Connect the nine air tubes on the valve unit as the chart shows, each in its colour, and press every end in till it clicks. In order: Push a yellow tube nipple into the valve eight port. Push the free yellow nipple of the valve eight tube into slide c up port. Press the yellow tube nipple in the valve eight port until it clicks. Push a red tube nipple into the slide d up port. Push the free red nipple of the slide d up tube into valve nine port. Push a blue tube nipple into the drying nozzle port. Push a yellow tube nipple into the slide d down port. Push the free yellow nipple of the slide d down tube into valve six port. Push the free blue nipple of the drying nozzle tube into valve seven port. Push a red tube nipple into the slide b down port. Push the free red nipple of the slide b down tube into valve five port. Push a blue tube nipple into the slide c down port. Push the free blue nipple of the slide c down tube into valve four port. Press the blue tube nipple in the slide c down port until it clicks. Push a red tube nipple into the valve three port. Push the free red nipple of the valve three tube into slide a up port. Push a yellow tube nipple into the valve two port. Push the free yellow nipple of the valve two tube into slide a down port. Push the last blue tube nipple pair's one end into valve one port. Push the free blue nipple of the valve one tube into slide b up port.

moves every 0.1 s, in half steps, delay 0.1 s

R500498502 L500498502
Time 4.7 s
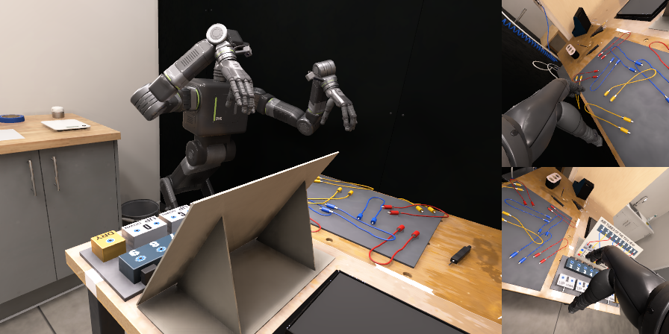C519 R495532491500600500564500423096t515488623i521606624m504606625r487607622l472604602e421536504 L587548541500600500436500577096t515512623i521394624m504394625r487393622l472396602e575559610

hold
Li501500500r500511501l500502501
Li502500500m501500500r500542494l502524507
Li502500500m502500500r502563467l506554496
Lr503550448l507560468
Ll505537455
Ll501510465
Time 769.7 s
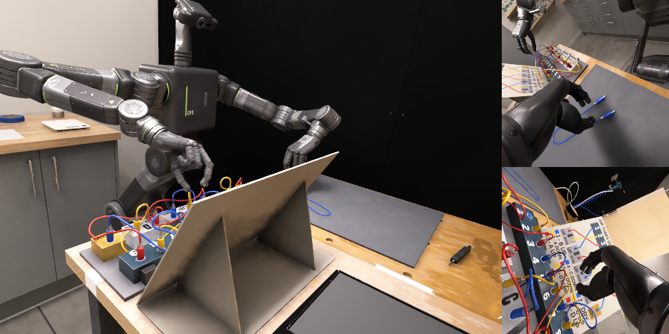C519 R474570416534582454593463502027t515526624i524568625m506568626r490540566l479539560e360518443 L549589511499600500587501550028t515475625i524432626m506431625r490460567l479461560e542554589

L504502506
L500500502500500500500
L500498502
hold
L496510508t500499500m500501500
L492532518500496500500e500514526
L490548526500494500500
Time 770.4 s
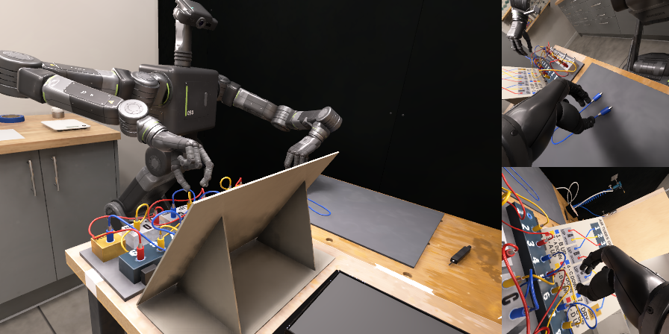C519 R474570416534582454593463502027t515526624i524568625m506568626r490540566l479539560e360518443 L549590512500600500588500547028t515475625i524432626m506431625r490460567l479461560e542554589

L492552524
L494548516500498500500
L496544508
L498530502
L500514500
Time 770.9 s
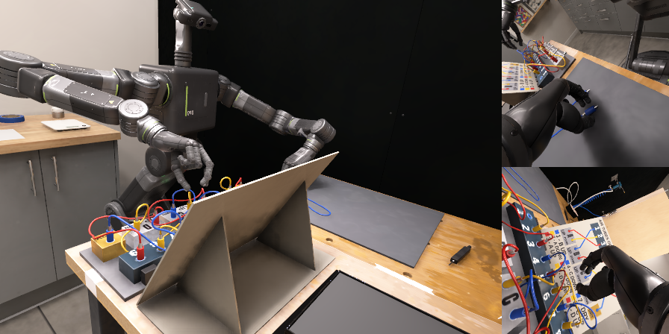C519 R474569417534582454593463503027t515526624i524568625m506568626r490540566l479539560e360518444 L548602516500600500587500550027t515474625i524432626m506432625r490460567l479461560e541560595

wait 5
Lt499501500i500501500
hold
hold
Lt500495500i500506500m500505500
hold
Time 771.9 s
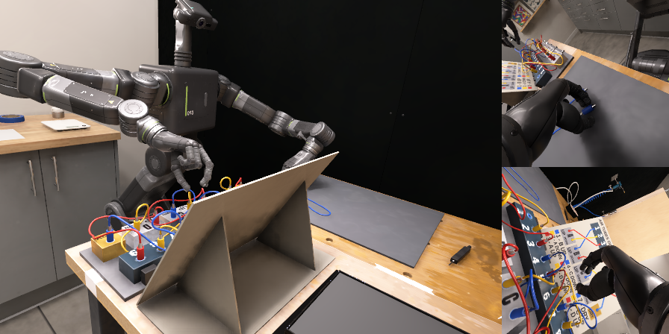C519 R474569417534582454593463502027t515526624i524568625m506568626r490540566l479539560e360518443 L548604516500600500587500550027t515474625i524433626m506432625r490460567l479461560e541561595

Lt500494500i500506500m500505500
Lt500495500i500506500m500505500
Lt500495500i500506500m500505500
Lt500495500m500505500
Lt500497499i499502499m500501500
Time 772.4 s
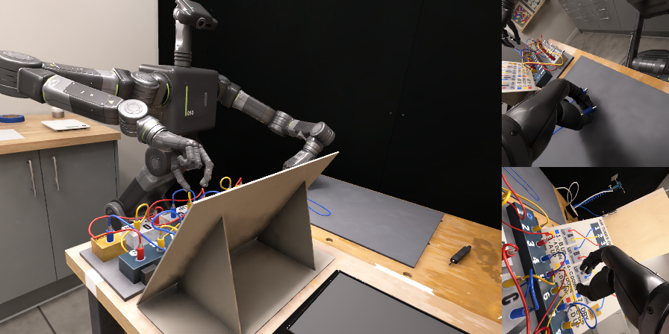C519 R474569417534582454593463502027t515526624i524568625m506568626r490540566l479539560e360518443 L548604516500600500587500550011t515467625i524441626m507440625r490460567l479461560e541561595

Rt500497500i500503500m500503500 L502494502t501493497i499504498m500502498r500500498l500500499
Rm500504500 L504466500t501489496i499505498m499503498r500500497l500500497
Rt500497500i500503500 L506432496500496502500r500500497
L510412486500484506500i499505498m500504498r500500497l501500497
L514410478500472512500i499506498r500500497
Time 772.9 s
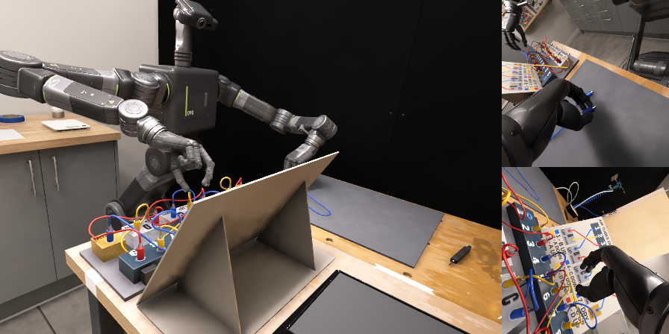C519 R474569417534582454593463503033t514523624i524571625m506571626r490540566l479539560e360518443 L549596515500600500586500552010t515466624i524442626m506441625r490460564l479461557e542558595

L516412474500466514500r500500497l501499498
L516418474500464514500r500500497l500500498
L514424474500462514500e508468492
L514426472500462516500m499504499r500499497l500500498e508466492
L514428474500462516500
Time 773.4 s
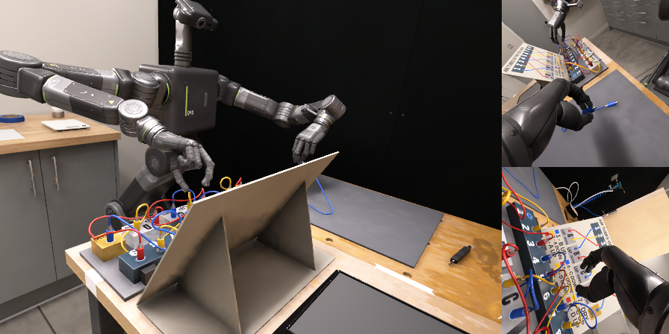C519 R474569416534582454593463502034t514522624i524571625m506572626r490540566l479539560e360518443 L552575508487599499565509575009t515466624i524443625m507441625r490460560l479460554e544551591

L514430474500462514500
L516430474500462514500r500499498l500499499
L516430474498462514500
L518432474498462514500
L520432472496462514500r499499499l500499499
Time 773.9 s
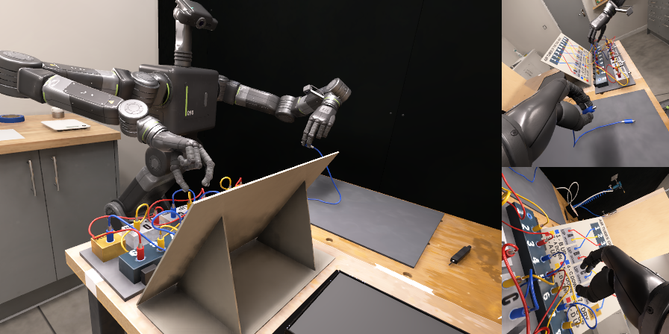C519 R474570416534582454593463502034t514522624i524571625m506572626r490540566l479539560e360518443 L555557501476597493535516592009t515466624i524442625m506441625r490459557l478459552e545543589

L524432472496464514500
L526436472496464512500
L530436468494462512500
L534438466490462512500
L542440466488462510500e500468490
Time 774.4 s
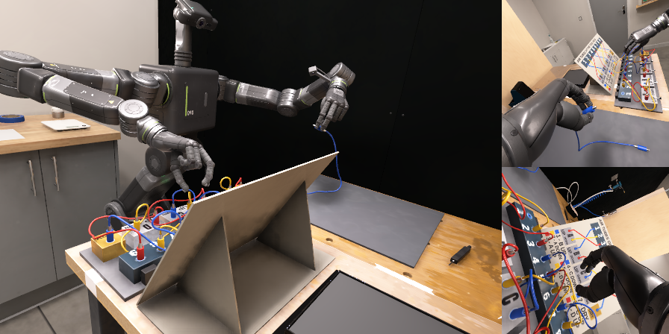C519 R474570416534582454593463502034t514522624i524571625m506572626r490540566l479539560e360518443 L561541492468593480501521598009t515466624i524442625m506441625r490458556l478458551e546536586

L546442465488462508500
L552446463486462506500
L558450461482464506500
L562452465480464504500
L562456473482464504500
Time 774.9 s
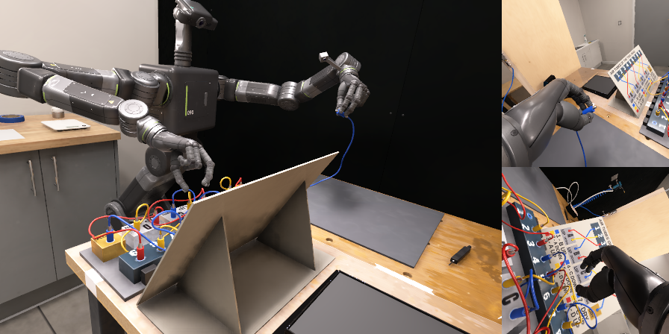C519 R474570416534582454593463502034t514522624i524571625m506572626r490540566l479539560e360518443 L575527481471586459468532589009t515466624i524442625m506441625r490458556l478458551e545528582

L564458493484462504500
R504496506 L564462513484462504500
R524490524502502502500 L561472547488466502500
R547482543504502504500 L553482573492470502500e517504568
R567476559506502508500 L545488593494474504500
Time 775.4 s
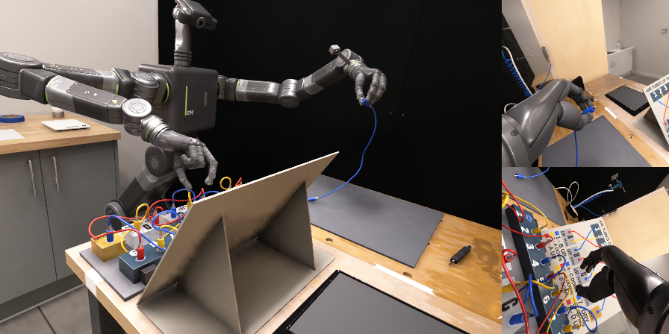C519 R477569419533582454593463501034t514522624i524571625m506572626r490540566l479539560e361519442 L591517483484580442442540571009t515466624i524442625m506441625r490458556l478458551e546526584

R577472567508502510500 L533492600496476506500
R581472571508504510500 L517494600500478508500
R581476571508504510500 L501494600506480510500
R581480571508502510500 L483496598508482514500
R581484569506502510500 L469496596510484516500
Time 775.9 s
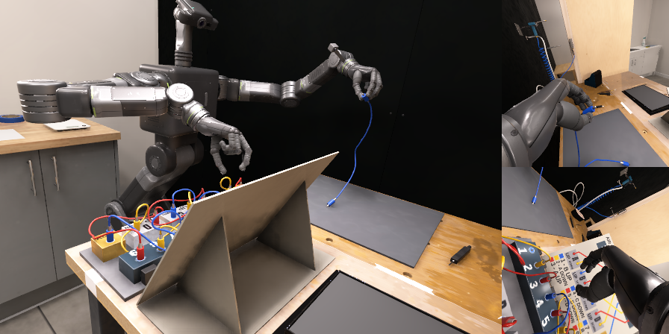C519 R497563436525588460596471497034t514522624i524571625m506572626r490540566l479539560e384530429 L596516507492579439426536557009t515466624i524442625m506441625r490458556l478458551e548528606

R581488571506504510500e646530480 L459496588510484516500e491488578
R581492571506504510500 L455496581510486514500e487484570
R581496571508504510500 L453496569510486514500
R581500571508502508500 L451496557508488514500
R581504571508502508500 L449496545508488512500
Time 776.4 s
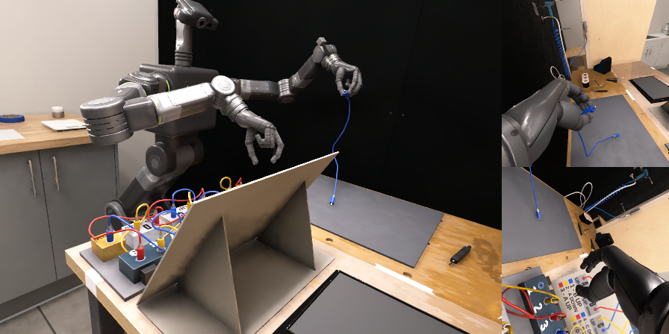C519 R518562454516593466598481492034t514522624i524571625m506572626r490540566l479539560e421538425 L586516528490582444415521547009t515466624i524442625m506441625r490458556l478458551e545527625

R579508567506502508500 L448496537506490510500
R579512567508502510500 L450494531504490508500
R579518569508504510500e605502549 L454496525504492508500
R579524569508504508500 L458498520504492506500
R575532565506502508500 L460498518504494506500
